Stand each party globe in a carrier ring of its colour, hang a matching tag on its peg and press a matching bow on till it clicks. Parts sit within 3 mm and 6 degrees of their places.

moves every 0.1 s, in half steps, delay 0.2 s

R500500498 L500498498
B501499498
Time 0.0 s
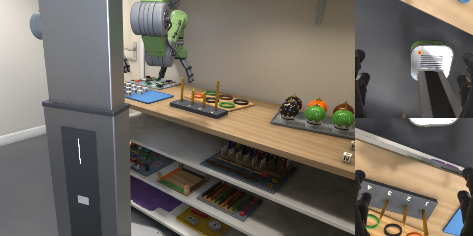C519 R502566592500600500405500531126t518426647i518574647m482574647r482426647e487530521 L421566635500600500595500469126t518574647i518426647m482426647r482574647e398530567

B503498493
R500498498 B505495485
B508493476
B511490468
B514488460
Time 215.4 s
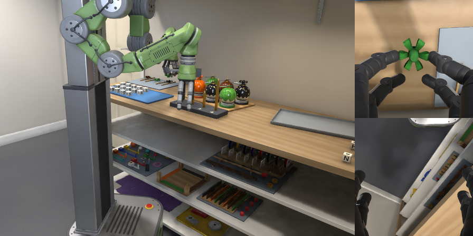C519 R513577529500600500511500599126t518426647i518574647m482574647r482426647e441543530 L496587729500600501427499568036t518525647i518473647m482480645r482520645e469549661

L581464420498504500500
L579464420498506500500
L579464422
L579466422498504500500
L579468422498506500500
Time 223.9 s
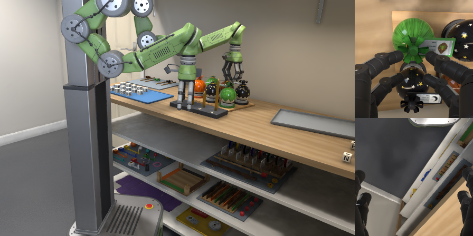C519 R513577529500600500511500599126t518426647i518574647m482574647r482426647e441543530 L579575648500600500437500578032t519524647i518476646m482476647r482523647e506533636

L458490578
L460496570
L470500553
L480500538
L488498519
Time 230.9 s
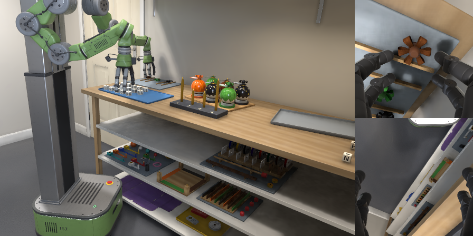C519 R443577588500600500511500599126t518426647i518574647m482574647r482426647e371543589 L452608818514599495529501596054t519535647i518465646m482465647r482535647e414528752

Lt500490500i500512500m500511500r500489500
Lt500498499i500505499m500502499r500498499
Lt500498498i500507498m500500499r500499499
Lt500497498
L500494496t500491498i500510498m500505499r500495499
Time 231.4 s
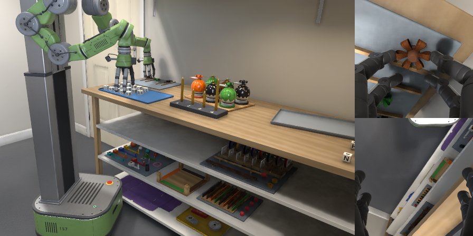C519 R443577588500600500511500599126t518426647i518574647m482574647r482426647e371543589 L452610818514599496529500596043t519529647i518470647m482476646r482524646e414528752

L505478490502496500500
L516460484502490500500
L535448470500476502500
L555442458500464502500
L568442447500456502500
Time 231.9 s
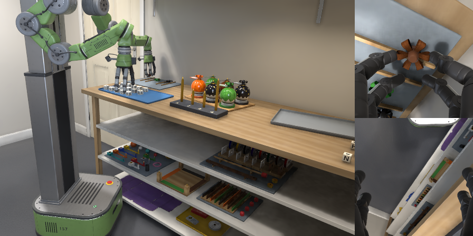C519 R443577588500600500511500599126t518426647i518574647m482574647r482426647e371543589 L454605816514599497524499597040t519527646i518471647m482480645r482520645e414530749

Re500502500 L574446443500452502500e530496461
L577448442498450502500
L577448442498450500500
L575450441500452500500
L574448443500450500500
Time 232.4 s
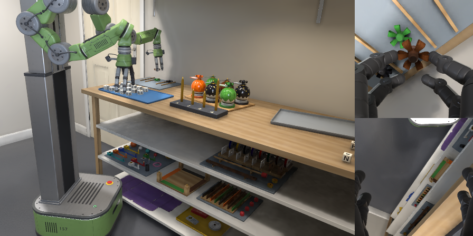C519 R443577588500600500511500599126t518426647i518574647m482574647r482426647e371543588 L473591803512599503483499599038t519526646i518472647m482480645r482520645e421530738

L575448441500450500500
L574448443500450498500
L572452445500454498500
L568454449502456498500
L557458456502462496500
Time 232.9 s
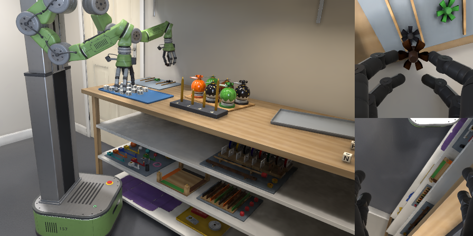C519 R443577588500600500511500599126t518426647i518574647m482574647r482426647e371543589 L492578788510599508442499582037t519525646i518472647m482480645r482520645e430529731

L546466463500468496500
L533474471498476498500
L522480480500484498500
L511490487500492498500
hold
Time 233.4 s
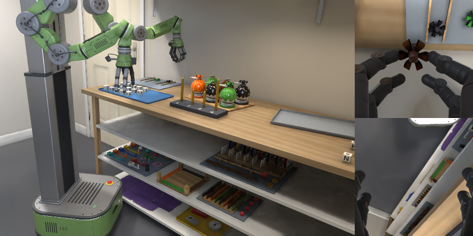C519 R443577588500600500511500599126t518426647i518574647m482574647r482426647e371543588 L505570779509599512421500562036t519525646i518473647m482480645r482520645e439524726

hold
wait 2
B501499499
B508495494
B520488483
B533480472
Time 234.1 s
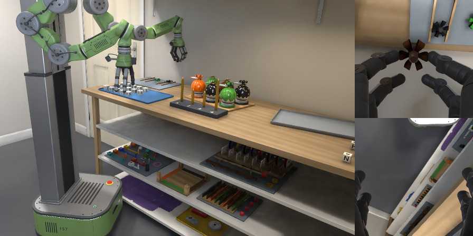C519 R443577588500600500512500599126t518426647i518574647m482574647r482426647e371543588 L507569778509599512420500560035t519525646i518473647m482480645r482520645e440524726

L509498489502500502500 B541474466
Lt500496500i500508498 B541473466
B535478471
B522486481
B510494491
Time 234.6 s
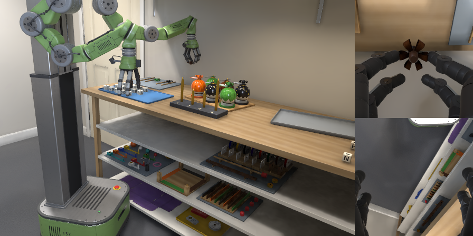C519 R453578568500600500521500598126t518426647i518574647m482574647r482426647e381543576 L534569752510599511426500567035t519525646i518474647m482480645r482520645e462524706

B510495491
B521491482
B535485472
B542481467
B544480467
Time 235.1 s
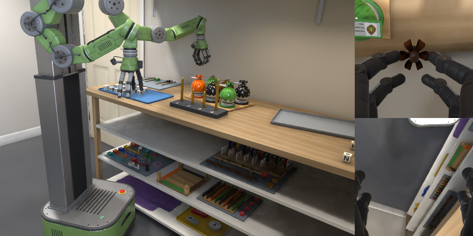C519 R454576559501600499526501597126t518426647i518574647m482574647r482426647e385543568 L545568738512599510430501571035t519525647i518475646m482480645r482520645e474524694

B537483472
B524490482
hold
hold
hold
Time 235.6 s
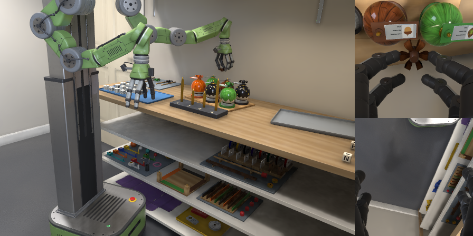C519 R468579535499600501536499593126t518426647i518574647m482574647r482426647e396543555 L577570703510599511437498578035t519525647i518475646m482480645r482519645e497524670

hold
hold
hold
hold
hold
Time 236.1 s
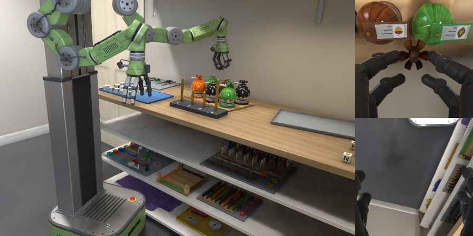C519 R465577538500600500536500593126t518426647i518574647m482574647r482426647e396543555 L574569706512599509437500578034t519525647i518475646m482480645r482519645e497523671

hold
hold
hold
R500506496 L500504496
R501512494e502512500 L501510494e502510500
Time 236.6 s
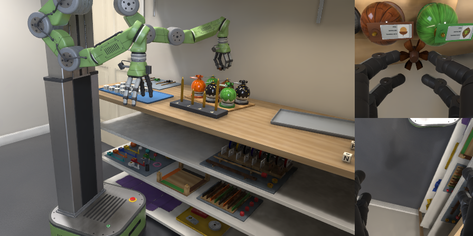C519 R465577537500600500536500593126t518426647i518574647m482574647r482426647e396543555 L574569705512599509437500578034t519525647i518475646m482480645r482519645e497524671

R498516496e502516500 L498514496e502516500
R496510500
hold
hold
hold
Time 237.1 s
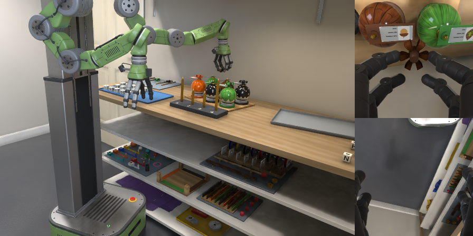C519 R466580536500600500536500593126t518426647i518574647m482574647r482426647e396545555 L575572704511599510437500578034t519525647i518475646m482480645r482519645e497526671

hold
L510498477502500502500t500495498i500505499
L523498458504500504500
L528500449504500504500
L526504448504500504500
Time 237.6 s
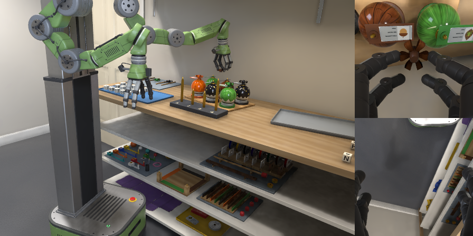C519 R466580536500600500536500593126t518426647i518574647m482574647r482426647e396545555 L575572703511599510437499578034t519525647i518475646m482480645r482519645e498526670

L523510454504500502500
L518514464504500502500
L511512475
L506508483
L501508490500500500500
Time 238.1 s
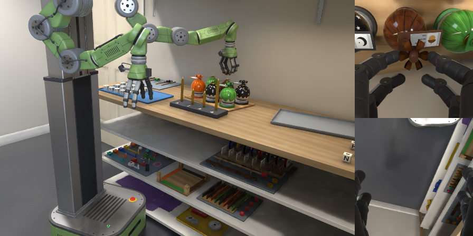C519 R466580536500600500536500593126t518426647i518574647m482574647r482426647e396545555 L582574692507599513437494578034t519525646i518474646m482480645r482519645e504523664

L501508494
L498510496
L498510498t500496499i500506499
L498510498t500499500i500503500
L498508500t500500499i500501500m500499500r500501500
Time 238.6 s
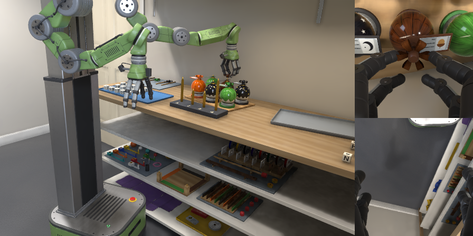C519 R466580536500600500536500593126t518426647i518574647m482574647r482426647e396545555 L584577689507599514437493578037t519526646i518472647m482480645r482519645e505523663

Lt500500499i500500499m500498500r500502500
L496500500t500500499i500499499m500497500r500503500
Lt500501500i500499499m500497500r500503500
Lt500504501i500496500m500492501r500508501
Lt500507500i500493500m500490501r500511501
